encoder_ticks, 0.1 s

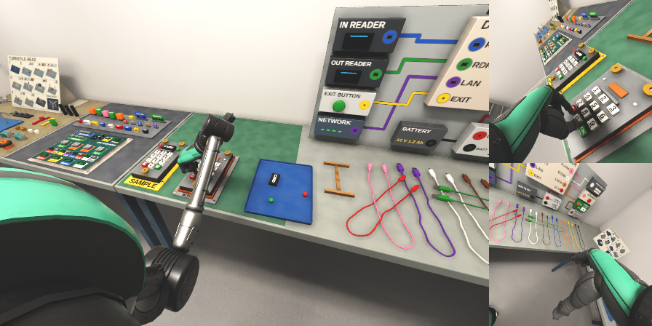R joints 118 106 -67 134 -89 103 -137, 289 -398 363, -1 1 -100, 94 -34 -1, 96, tips 15 -12 123, 21 106 124, 4 106 125, -13 107 122, -28 104 102. L joints 21 7 15 105 -38 -114 65, 420 446 63, 2 0 -100, 18 -98 0, 3, tips 15 -34 124, 16 -61 125, 6 -44 72, -10 -40 63, -22 -39 57. Torso joints 321. Base. Camera 97 47 505, 64 43 -64, 54 -84 -3
3389,3257,1284,3570,1036,3220,491,96,15,-12,123,21,106,124,4,106,125,-13,107,122,-28,104,102,2292,2129,2216,3244,1610,754,2789,3,15,-34,124,16,-61,125,6,-44,72,-10,-40,63,-22,-39,57,321,0,0,2048

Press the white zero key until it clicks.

3389,3257,1283,3570,1036,3219,491,96,15,-12,123,21,106,124,4,106,125,-13,107,122,-28,104,102,2290,2132,2214,3241,1614,755,2793,0,15,-37,124,16,-57,125,6,-44,75,-10,-40,66,-21,-39,60,321,0,0,2048
